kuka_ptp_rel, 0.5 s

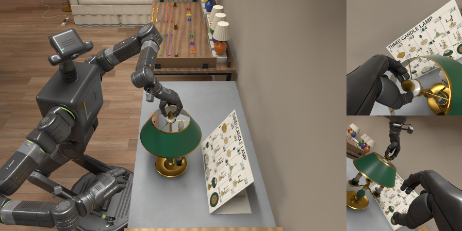R joints 119 112 -105 112 153 -61 -70, 332 -374 340, 35 54 -76, 41 64 65, 49, tips 15 15 124, 24 79 125, 6 78 125, -10 40 66, -22 39 60. L joints 124 11 -96 100 83 -94 103, 456 -19 372, 1 0 -100, -95 -30 0, 27, tips 15 -26 124, 24 -68 126, 6 -68 125, -10 -40 66, -21 -40 59. Torso joints 260. Base. Camera 612 -891 1197, -12 72 -69, 99 16 0

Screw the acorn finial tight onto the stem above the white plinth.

L: PTP_REL {A1 -0.11, A2 -0.10, A3 0.04, A4 -0.16, A5 -0.18, A6 0.20, A7 -0.48}
L: GRIP(24.7)
L: SET_thumb({thumb_x 0.7, thumb_y -1.8, thumb_z 0.0})
L: SET_index({index_x 0.0, index_y 3.0, index_z 0.0})
L: SET_middle({middle_x 0.0, middle_y 1.9, middle_z 0.1})
